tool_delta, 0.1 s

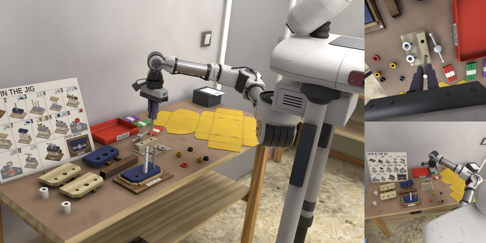R -68 593 1526, 0 100 0, -77 0 64, 10. Base. Camera 1547, 3 37 93, 100 -9 0

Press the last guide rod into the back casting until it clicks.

R520485457500500500490
